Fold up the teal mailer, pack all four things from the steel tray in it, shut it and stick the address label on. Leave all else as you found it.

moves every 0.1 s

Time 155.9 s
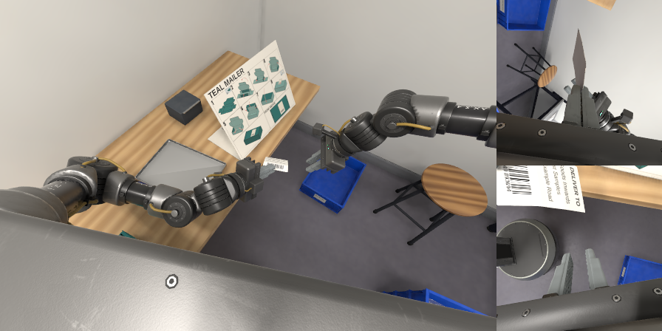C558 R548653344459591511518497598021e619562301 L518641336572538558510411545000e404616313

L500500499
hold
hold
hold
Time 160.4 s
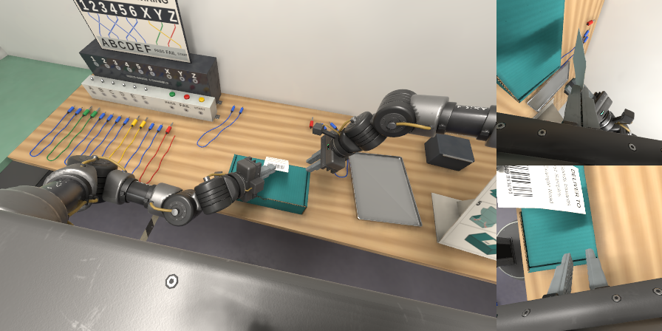C558 R548652344459591511518497598021e619562301 L518641336573538557510412546000e404616314

R493503500500501498500 L500512498500501500500 B500500500
R487506500499502496500 L502523498
R483508499498502494500 L501527498500501500500
R483508500499503494500 L500524498
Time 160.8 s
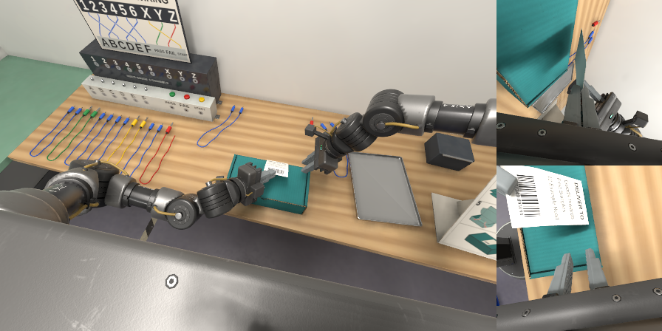C558 R544655344464593510520497598021e614562305 L519648335573538556511412545000e404618311

R483508500499503494500 L499521495500501500500
R481508500499502494500 L498519490
R470511504498501492500 L498517490e501507492
R457516508498501489500 L498519490e502507492
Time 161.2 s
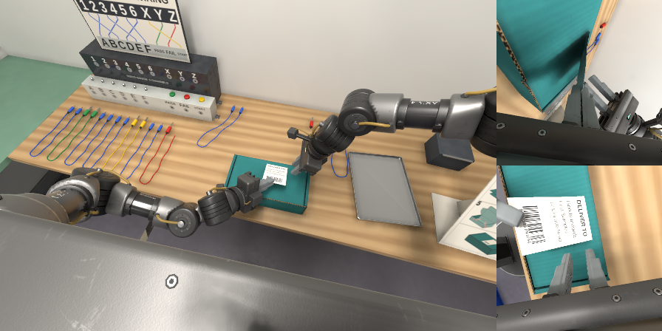C558 R538658345471595510523497597021e602564311 L518655333574538556511412545000e404621308

R455520509498501490500 L498520493e503507492
R465521507498501492500 L497519495
R481519502498500496500 L499512497
R495513499498500499500 L501503498500500500512
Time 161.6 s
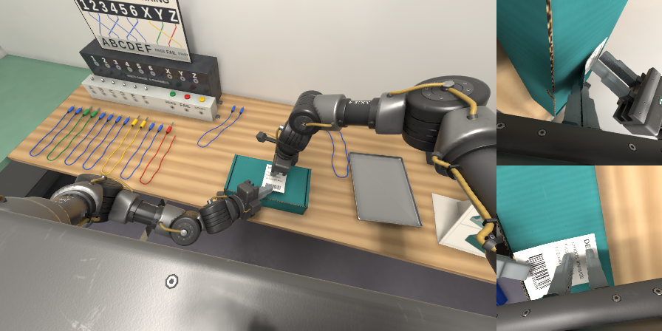C558 R521667348484598506523498597021e580568317 L518664330574538556511412545000e407624304

R502508498498500501500 L501500499
hold
hold
L500500500
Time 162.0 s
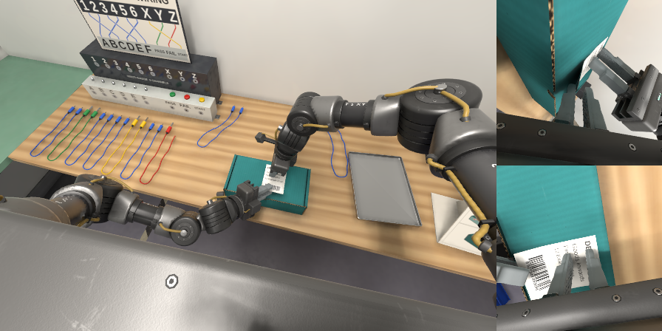C558 R521668348483598505523499597021e579569318 L517664330574538556511411545012e406624305

L499499494
R501503500500500500500 L497498488
R501497500501500499500 L496497482
R501489498502500499500 L493494483
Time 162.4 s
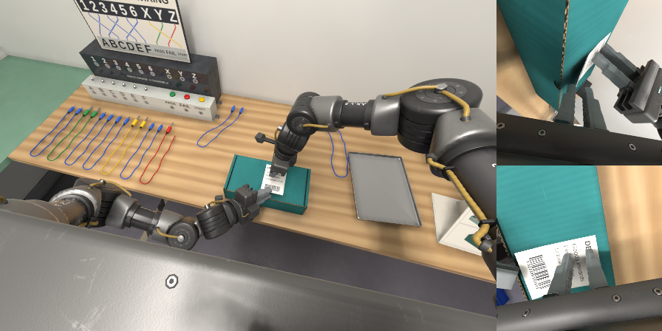C558 R521667348484599505523499597021e579569318 L516663325574538556511412545012e404625302

R498482488 L479487492
R495483476 L465480504500500500504e466480504
R493493471 L456479512e457470508
R493504473 L453482515500500500511e456465507
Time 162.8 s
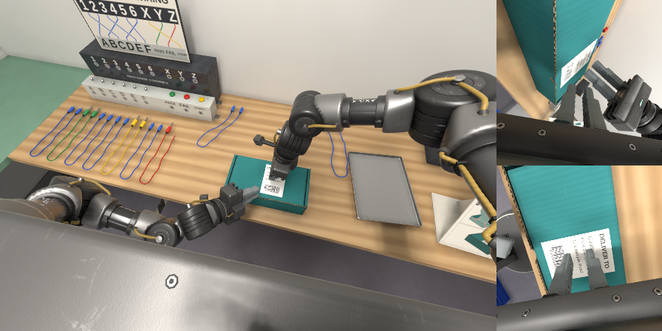C558 R519662340484598507523497597021e582566318 L504656325574538556511412546015e392619302

R496513483 L452487517e456463503
R499516493 L453489519500500500507e457460501
R500516499498500501500 L453491520e460459498
R500511500497500501500 L456491517e465462495
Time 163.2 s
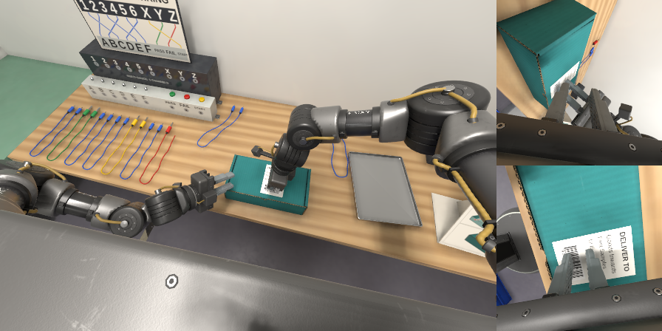C558 R518667335484598506524498597021e582570317 L484651333574538556511412546030e374603302

R500506500 L471495511
L489499504
R500505499503499500500
R500504499507499499500
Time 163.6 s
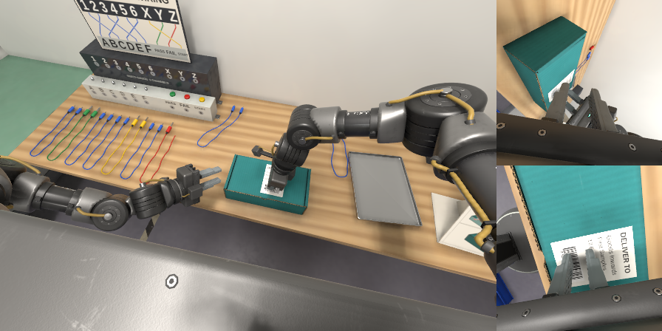C558 R518668336484598506523498597021e582571317 L477650336574538556511412546030e369596302

hold
R501501500
R508486501500500500500
R518470504
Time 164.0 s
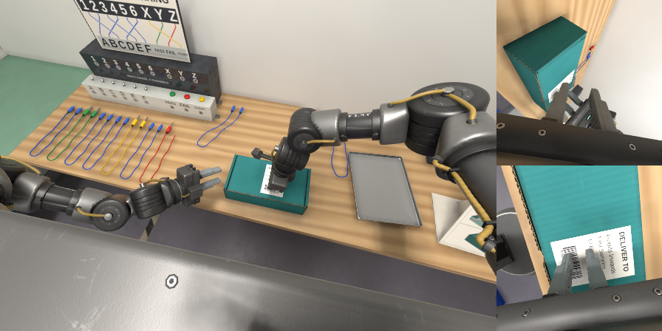C558 R519666335485598511523493597021e583569316 L477650335574538556511412546030e369596301

R534471508500500502500
R548486510499500503500 L501499499
R556496511499500503500
R556498513499500503500
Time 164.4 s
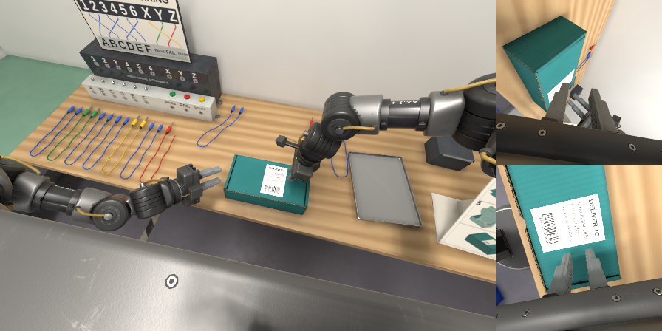C558 R534658339482598511523494597021e601563312 L477650336574538556511412546030e369596302

R555498513499500503500
R555499513499500502500e536492481
R555504513499499502500e529495483
R553510514499498502500
